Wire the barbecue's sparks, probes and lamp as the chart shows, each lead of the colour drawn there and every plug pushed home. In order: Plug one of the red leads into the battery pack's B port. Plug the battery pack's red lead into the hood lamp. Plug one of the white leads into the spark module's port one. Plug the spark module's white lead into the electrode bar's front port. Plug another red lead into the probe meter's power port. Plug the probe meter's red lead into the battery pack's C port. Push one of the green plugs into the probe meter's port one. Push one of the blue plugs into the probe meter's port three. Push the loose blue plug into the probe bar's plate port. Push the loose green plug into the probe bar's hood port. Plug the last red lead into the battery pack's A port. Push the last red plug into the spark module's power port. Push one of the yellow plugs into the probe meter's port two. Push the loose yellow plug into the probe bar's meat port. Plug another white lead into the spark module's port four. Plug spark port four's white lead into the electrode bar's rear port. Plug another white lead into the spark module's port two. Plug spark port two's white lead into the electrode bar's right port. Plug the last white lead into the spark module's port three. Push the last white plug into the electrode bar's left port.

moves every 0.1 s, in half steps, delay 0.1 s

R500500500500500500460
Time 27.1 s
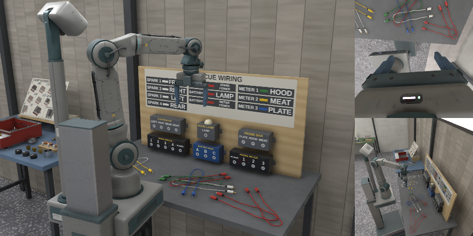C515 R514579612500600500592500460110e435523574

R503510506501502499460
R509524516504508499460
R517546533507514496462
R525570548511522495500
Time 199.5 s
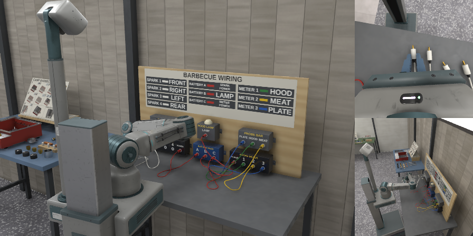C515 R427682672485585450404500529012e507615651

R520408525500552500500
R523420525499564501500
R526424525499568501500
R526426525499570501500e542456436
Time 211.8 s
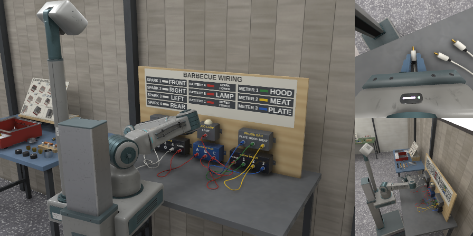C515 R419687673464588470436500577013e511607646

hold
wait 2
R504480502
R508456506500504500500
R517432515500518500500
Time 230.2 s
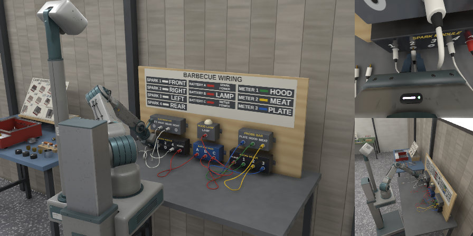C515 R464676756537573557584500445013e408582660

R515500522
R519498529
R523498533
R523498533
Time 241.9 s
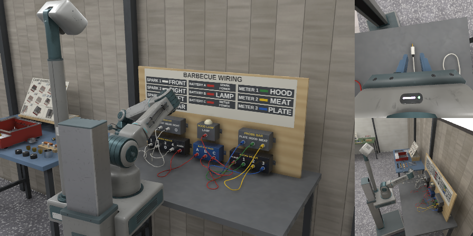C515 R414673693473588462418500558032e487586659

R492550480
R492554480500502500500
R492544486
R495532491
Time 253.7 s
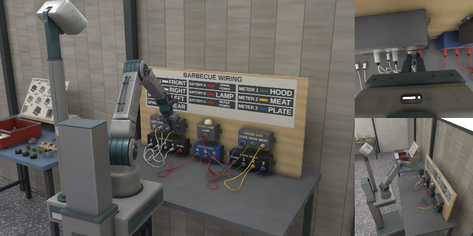C515 R494647739524589538584500446012e454549646

R516500526
hold
R507500510
R504500504
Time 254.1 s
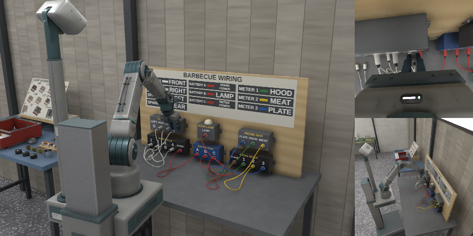C515 R495647741524590537584499446012e455551648

R503500503
R503500503
hold
R503500503
R500500500500500500500
hold
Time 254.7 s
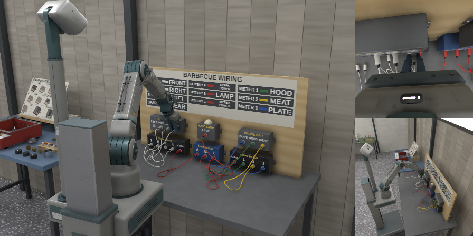C515 R495647741525589539584500447012e455550647

hold
hold
R501500501500500500520
hold
hold
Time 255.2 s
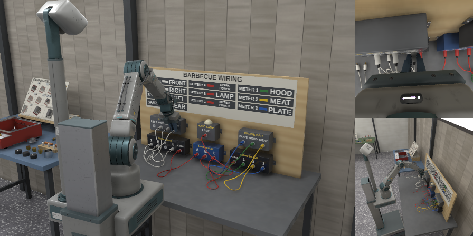C515 R495647741524589538585500447014e455550647

hold
R499500499
R496488493501500499500
R492470486
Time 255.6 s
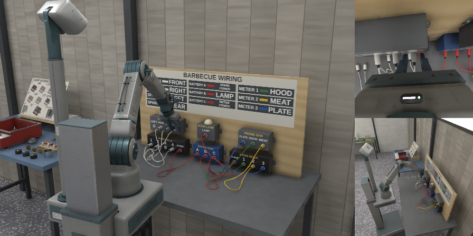C515 R495647741524589538584500447032e455550647

R473460465501502499500
R451464442503504497500
R429480424504504496500
R416498414504506496500
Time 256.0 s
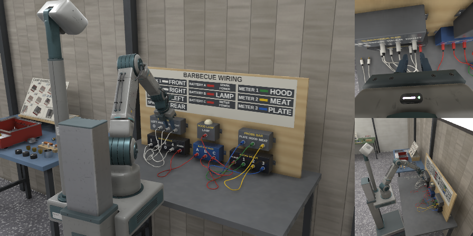C515 R487639732527588540584500445032e449542639

R408512419506506495500
R400518435506506495500
R392526470506508495500
R388534506506508495500
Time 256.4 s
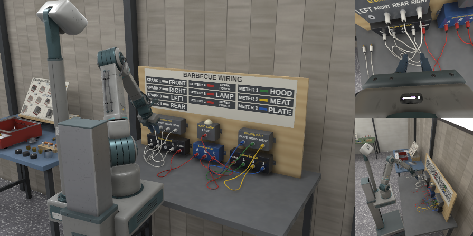C515 R467642716531585543581500442032e431535628

R390540538506508495500
R395540555506506495500
R398540563506506495500
R397542566506506495500
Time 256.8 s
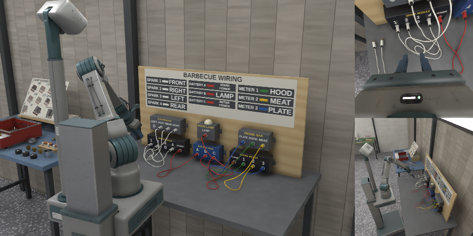C515 R443649725537581546578500438032e408545631

R402542570507506496500
R410542576507506496500
R432546588506506495500
R454550600506506495500
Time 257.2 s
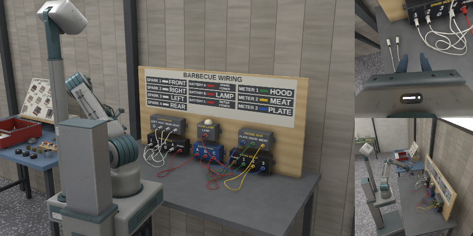C515 R423658741542577547575500434032e392563638

R484550600507506496500
R510550587506504497500
R521544563
R519536537
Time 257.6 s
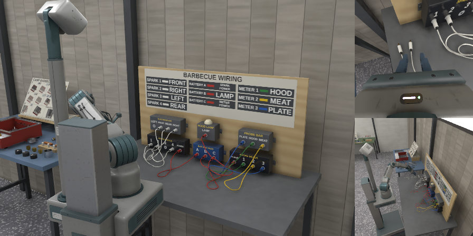C515 R420669760547574548572499431032e390585652

R514524517503500500500
R511516509
R505510506
R504508504
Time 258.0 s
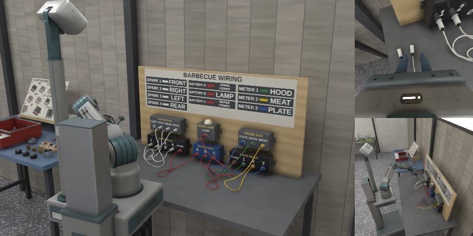C515 R422674764547574549572500431032e393592656

hold
hold
hold
hold
R509510513500498500500
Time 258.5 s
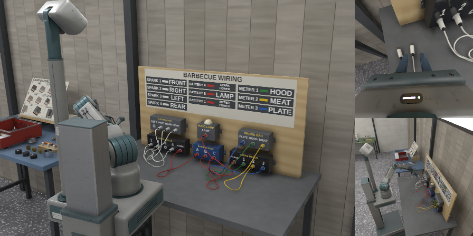C515 R422675764547574549572500431032e394593657

R520520528499498501500
R530532538497498500500
R528536539499496501500
R520536528
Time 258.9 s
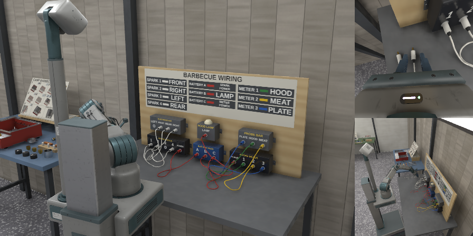C515 R427680770546574549573499432032e398598661

R515526516
R507516507
R504508504
hold
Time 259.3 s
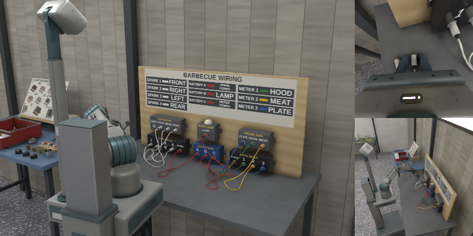C515 R429684773545575549574500433033e403604665

hold
R499508499
R496508496
R495508494500500500500
hold
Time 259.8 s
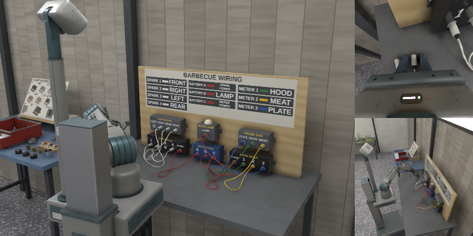C515 R429684773545574550574500433032e403604664

hold
R499508496499500501468
hold
R496508496
hold
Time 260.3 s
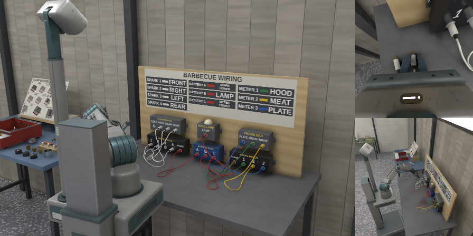C515 R429684773546574550574499433013e402604664

hold
hold
R489486494
R485462484
